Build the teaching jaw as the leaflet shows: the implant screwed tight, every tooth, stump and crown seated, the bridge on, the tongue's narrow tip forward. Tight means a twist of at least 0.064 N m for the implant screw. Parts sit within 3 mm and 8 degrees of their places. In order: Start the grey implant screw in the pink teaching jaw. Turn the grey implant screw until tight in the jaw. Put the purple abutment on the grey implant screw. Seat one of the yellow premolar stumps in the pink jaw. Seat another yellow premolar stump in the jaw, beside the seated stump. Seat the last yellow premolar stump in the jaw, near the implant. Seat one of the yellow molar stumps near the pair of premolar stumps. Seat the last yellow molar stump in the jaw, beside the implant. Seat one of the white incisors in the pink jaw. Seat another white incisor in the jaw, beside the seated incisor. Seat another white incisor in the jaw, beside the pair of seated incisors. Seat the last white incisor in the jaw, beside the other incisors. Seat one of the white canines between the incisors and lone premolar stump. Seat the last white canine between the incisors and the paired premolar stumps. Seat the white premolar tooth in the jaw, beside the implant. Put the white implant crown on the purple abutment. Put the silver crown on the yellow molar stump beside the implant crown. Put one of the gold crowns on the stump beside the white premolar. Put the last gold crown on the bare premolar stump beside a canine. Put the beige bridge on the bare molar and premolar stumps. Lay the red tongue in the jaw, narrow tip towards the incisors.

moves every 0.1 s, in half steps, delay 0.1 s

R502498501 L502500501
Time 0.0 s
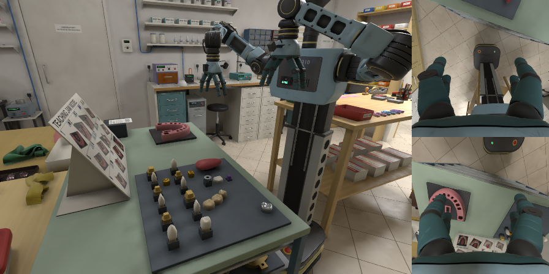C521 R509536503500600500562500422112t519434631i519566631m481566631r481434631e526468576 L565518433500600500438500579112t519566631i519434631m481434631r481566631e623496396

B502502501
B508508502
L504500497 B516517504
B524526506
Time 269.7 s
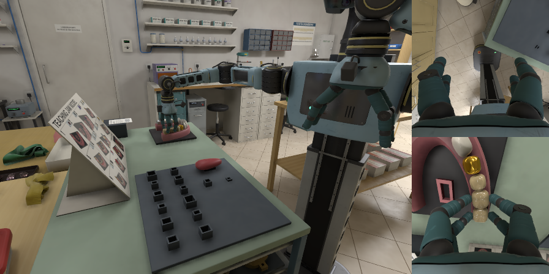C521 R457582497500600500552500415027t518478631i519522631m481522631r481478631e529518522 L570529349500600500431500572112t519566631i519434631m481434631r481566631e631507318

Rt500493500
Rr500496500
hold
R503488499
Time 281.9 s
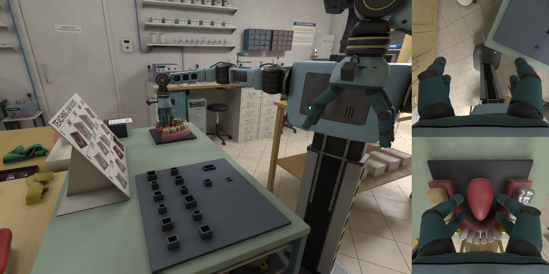C521 R449576515500600500460500592055t519464631i519536631m481536631r481465631e526517520 L570529349500600500431500572112t519566631i519434631m481434631r481566631e631508318

R511390504
R523398508e504502505
R539412512
R552440518
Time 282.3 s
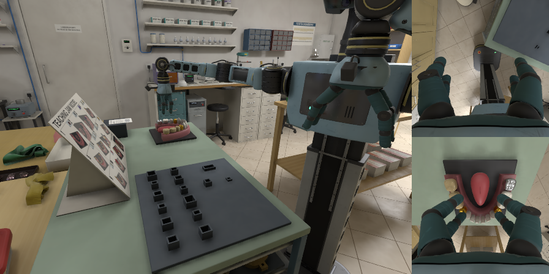C521 R450560515499600500460500592055t519464631i519536631m481536631r481465631e526517521 L570529349500600500431500572112t519566631i519434631m481434631r481566631e631508318

R556472519
R546494516
R529502509
hold
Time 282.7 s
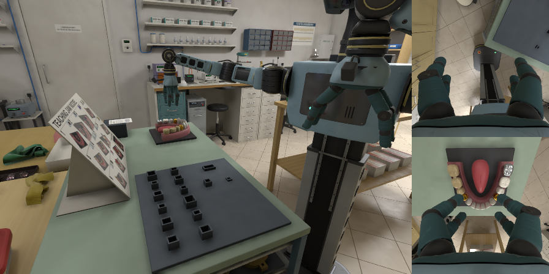C521 R458553518499600500461499592055t519464631i519536631m481536631r481465631e533517525 L570529349500600500431500572112t519566631i519434631m481434631r481566631e631508318

hold
hold
hold
hold
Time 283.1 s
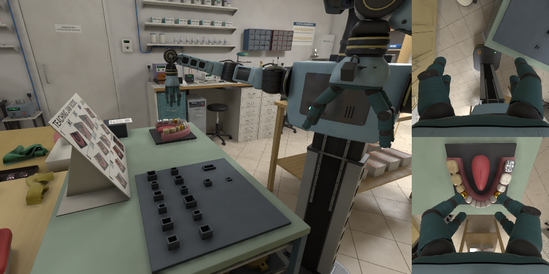C521 R460553519500600500460500592055t519464631i519536631m481536631r481465631e534517526 L570529349500600500431500572112t519566631i519434631m481434631r481566631e631508318

hold
hold
hold
hold
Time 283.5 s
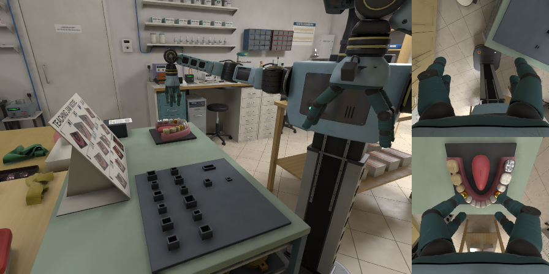C521 R460553519500600500460500592055t519464631i519536631m481536631r481465631e534517526 L570529349500600500431500572112t519566631i519434631m481434631r481566631e631508318

hold
hold
hold
hold
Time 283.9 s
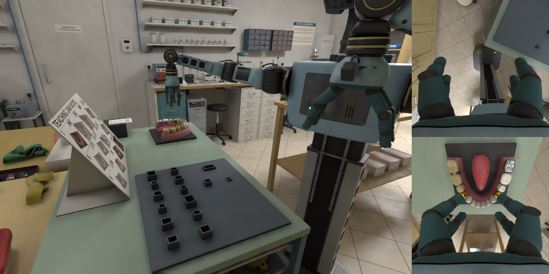C521 R460553519500600500460500592055t519464631i519536631m481536631r481465631e534517526 L570529349500600500431500572112t519566631i519434631m481434631r481566631e631508318

done
